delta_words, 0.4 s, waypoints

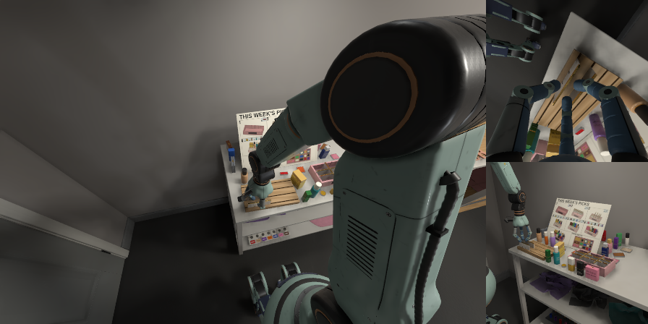R 64 614 312, 1 100 0, -17 0 99, 25, tips 0 -20 147, 18 10 147, -17 10 146. Base. Camera 693, 0 77 64, 100 0 0

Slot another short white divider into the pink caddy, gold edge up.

R down 24 away 2 tipaway 0 open 1t500500500i500500500m500500500 B500500500
